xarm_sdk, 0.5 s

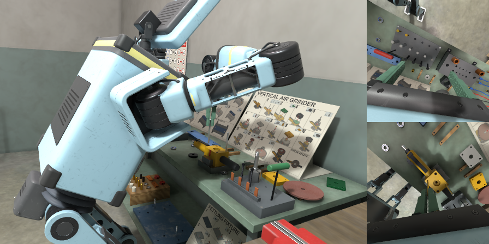R 345 -105 170, 0 -2 -100, 86 -51 1, 5. L 345 386 256, 0 0 -100, -21 98 0, 110. Base. Camera -225 -911 407, 48 84 -24, 88 -48 7
right.set_servo_cartesian([344.9, -105.4, 169.6, 179.3, 0.9, 59.2])
right.set_gripper_position(36)
left.set_servo_cartesian([345.0, 385.7, 255.5, 179.9, 0.0, -167.7])
left.set_gripper_position(850)
base.move(0.0, 0.0, 0.0)

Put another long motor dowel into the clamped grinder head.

right.set_servo_cartesian([344.6, -105.1, 161.1, 179.3, 0.7, 59.2])
right.set_gripper_position(4)
left.set_servo_cartesian([344.8, 385.7, 255.5, 179.9, 0.0, -167.7])
base.move(-0.1, 0.2, 0.0)
